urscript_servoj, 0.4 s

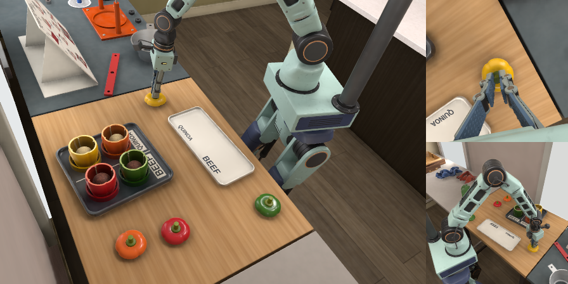R joints 13 35 -8 114 17 25 -35, 486 -148 51, 13 0 -99, 1 -100 0, 12. Torso joints 418. Base. Camera 617 839 872, -25 -64 -73, -96 23 12
servoj([0.2220, 0.6093, -0.1432, 1.9914, 0.3025, 0.4366, -0.6100])
rq_move(234)
set_torso([0.418])
set_base([0.000, 0.000, 0.0000])

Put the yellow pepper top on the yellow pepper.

servoj([0.0689, 0.5525, -0.2299, 1.9146, 0.2880, 0.5725, -0.4907])
rq_move(238)
set_base([0.000, 0.000, 0.0001])
